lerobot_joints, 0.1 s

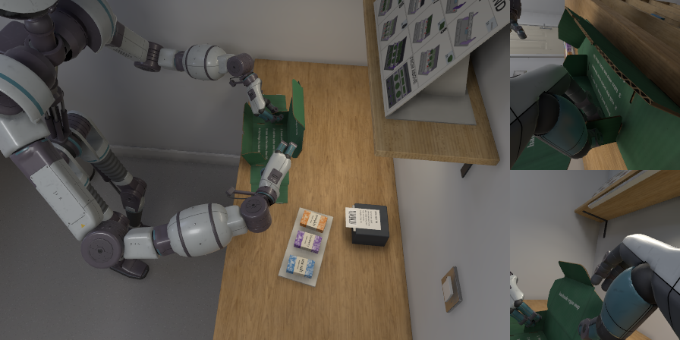R joints 56 26 -40 77 125 -54 -55, 744 35 1080, -11 81 -57, 38 57 73, 59, tips 21 18 153, 30 97 154, 6 98 154. L joints 12 35 2 109 61 -52 -92, 664 363 911, 75 17 -63, -21 98 2, 0, tips 19 -48 152, 33 -65 154, 7 -64 154. Torso joints 547. Base. Camera 916 -831 2220, -16 56 -81, 96 28 0
{"right_j1.pos": 55.8, "right_j2.pos": 25.9, "right_j3.pos": -40.3, "right_j4.pos": 77.3, "right_j5.pos": 125.5, "right_j6.pos": -54.0, "right_j7.pos": -54.6, "right_grip.pos": 50, "right_thumb_x.pos": 21.4, "right_thumb_y.pos": 18.0, "right_thumb_z.pos": 153.2, "right_index_x.pos": 29.6, "right_index_y.pos": 97.3, "right_index_z.pos": 154.4, "right_middle_x.pos": 6.2, "right_middle_y.pos": 97.6, "right_middle_z.pos": 154.1, "left_j1.pos": 12.0, "left_j2.pos": 35.2, "left_j3.pos": 2.3, "left_j4.pos": 108.6, "left_j5.pos": 61.3, "left_j6.pos": -52.4, "left_j7.pos": -91.8, "left_grip.pos": 0, "left_thumb_x.pos": 19.5, "left_thumb_y.pos": -47.7, "left_thumb_z.pos": 152.2, "left_index_x.pos": 32.5, "left_index_y.pos": -65.2, "left_index_z.pos": 153.9, "left_middle_x.pos": 7.0, "left_middle_y.pos": -63.7, "left_middle_z.pos": 153.5, "t1.pos": 546.9, "forward.pos": 0.0, "left.pos": 0.0, "turn_left.pos": 0.0}

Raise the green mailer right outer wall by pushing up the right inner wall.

{"right_j1.pos": 59.3, "right_j2.pos": 26.0, "right_j3.pos": -42.9, "right_j4.pos": 72.7, "right_j5.pos": 122.3, "right_j6.pos": -61.5, "right_j7.pos": -59.0, "right_grip.pos": 50, "right_thumb_x.pos": 21.6, "right_thumb_y.pos": 18.4, "right_thumb_z.pos": 153.4, "right_index_x.pos": 29.6, "right_index_y.pos": 97.6, "right_index_z.pos": 154.3, "right_middle_x.pos": 6.2, "right_middle_y.pos": 97.9, "right_middle_z.pos": 154.1, "left_j1.pos": 13.0, "left_j2.pos": 35.2, "left_j3.pos": 1.5, "left_j4.pos": 106.7, "left_j5.pos": 61.9, "left_j6.pos": -52.8, "left_j7.pos": -92.3, "left_grip.pos": 0, "left_thumb_x.pos": 25.7, "left_thumb_y.pos": -79.6, "left_thumb_z.pos": 137.7, "left_index_x.pos": 28.3, "left_index_y.pos": -44.5, "left_index_z.pos": 143.5, "left_middle_x.pos": 6.7, "left_middle_y.pos": -52.7, "left_middle_z.pos": 147.7, "t1.pos": 546.0, "forward.pos": 0.0, "left.pos": 0.0, "turn_left.pos": 0.0}
